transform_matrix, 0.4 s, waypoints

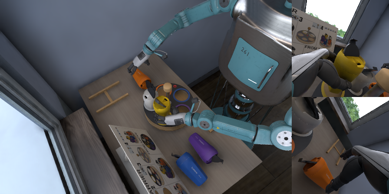R 470 -417 152, -1 -30 -95, 100 -3 0, 96, tips 15 -10 124, 21 102 125, 4 104 125. L 523 -115 153, -1 -91 -42, -100 1 1, 68, tips 15 -5 125, 21 -87 126, 4 -88 125. Base. Camera 768 298 1015, -21 -51 -83, -83 54 -12
right matrix: 0.028 1.000 -0.011 0.470 0.954 -0.030 -0.298 -0.417 -0.299 -0.002 -0.954 0.152; gripper: 0.096; thumb: 0.015 -0.010 0.124; index: 0.021 0.102 0.125; middle: 0.004 0.104 0.125
left matrix: 0.007 -1.000 -0.011 0.523 -0.416 0.007 -0.909 -0.115 0.909 0.010 -0.416 0.153; gripper: 0.068; thumb: 0.015 -0.005 0.125; index: 0.021 -0.087 0.126; middle: 0.004 -0.088 0.125
base: 0.000 0.000 0.000

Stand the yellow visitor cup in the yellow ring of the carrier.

right matrix: 0.028 1.000 -0.011 0.470 0.954 -0.030 -0.298 -0.417 -0.298 -0.002 -0.954 0.152; thumb: 0.015 -0.011 0.123; index: 0.021 0.104 0.126
left matrix: 0.008 -1.000 -0.012 0.523 -0.416 0.008 -0.909 -0.115 0.909 0.013 -0.416 0.139; gripper: 0.053; thumb: 0.018 -0.041 0.119; index: 0.021 -0.065 0.124; middle: 0.004 -0.075 0.123
